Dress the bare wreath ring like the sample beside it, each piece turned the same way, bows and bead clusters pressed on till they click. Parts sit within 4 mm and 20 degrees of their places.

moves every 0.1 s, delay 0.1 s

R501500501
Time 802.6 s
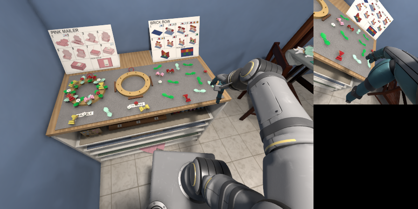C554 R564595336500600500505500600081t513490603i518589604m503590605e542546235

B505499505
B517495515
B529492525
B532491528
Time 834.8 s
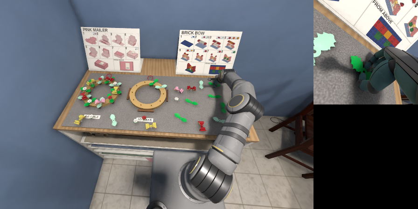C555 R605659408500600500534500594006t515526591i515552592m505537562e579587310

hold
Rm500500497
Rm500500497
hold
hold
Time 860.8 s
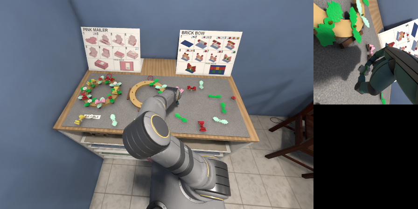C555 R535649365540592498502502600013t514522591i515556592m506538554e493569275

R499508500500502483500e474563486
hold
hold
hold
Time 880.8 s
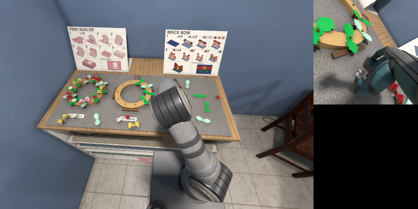C555 R509654379500600500467500594022t513515591i514564591m505536562e511561292

hold
hold
R501501500
Rt501503500i500497500
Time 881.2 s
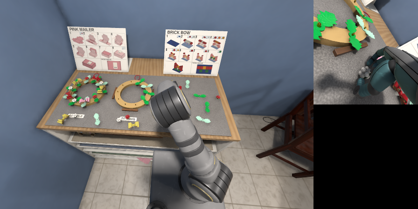C555 R509657379500600500467500595022t513515591i514564591m505536562e511562294

Rt501505500i500495500
hold
Ri501495500
Rt500502500i500495500
Rt500499500i501495500
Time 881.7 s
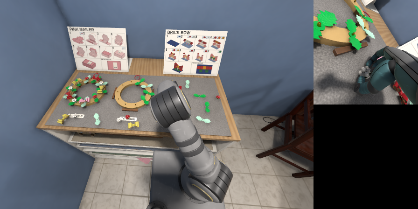C555 R509657379500600500467500594015t514520591i514559591m505536562e511562294

Rt500498500i500499500
Rt500501499i500498499
Rt500503499i500497499m500500497
hold
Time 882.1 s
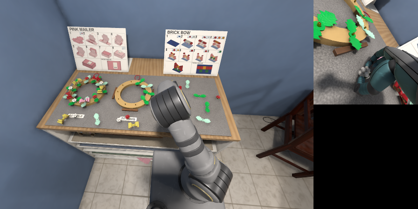C555 R509657379500600500467500594015t514519591i514556592m505536562e511562294

Rt501504499i501496499
Rt500502499m500500497
Ri500497499
Ri500497499
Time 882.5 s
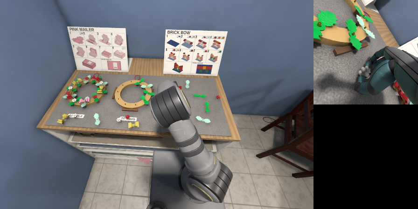C555 R509657379500600500467500594013t514521590i515556591m505536559e511562294

Rt500501500
R500498500
R500494500
R501489500
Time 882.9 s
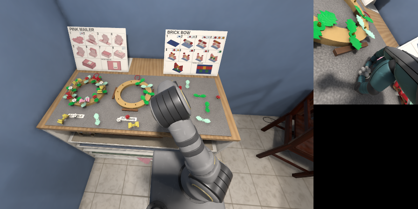C555 R509657379500600500467500594013t514521591i514556592m505536557e511562294

R501484500
R502480500499499502500
R502479501498498506500
R502478501495497513500
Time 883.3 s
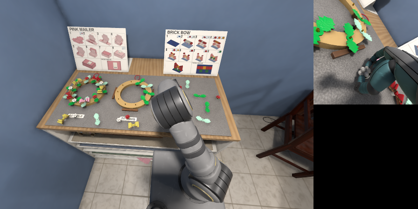C555 R509653379500600500467500594013t514521591i514556592m505536557e512560292

R503478501492496520500
R503480501490496526500
R502487500488495530500
R501497500487494533500e520517533
